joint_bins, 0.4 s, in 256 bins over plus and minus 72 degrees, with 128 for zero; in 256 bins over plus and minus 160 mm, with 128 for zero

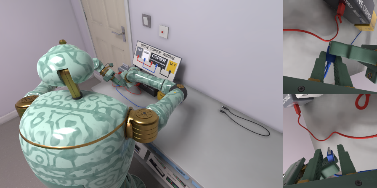R joints 86 28 -82 101 75 -59 127, 582 19 92, 42 58 -70, -40 -58 -71, 30. L joints 87 32 -79 80 138 -73 31, 565 37 91, -11 -74 -67, -40 -59 71, 17. Torso joints 233. Base. Camera -221 -322 779, 71 18 -68, 20 -98 -5

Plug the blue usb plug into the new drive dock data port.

138 144 126 147 141 118 128 69 129 128 128 128 127 128 128 0 128 128 128 128
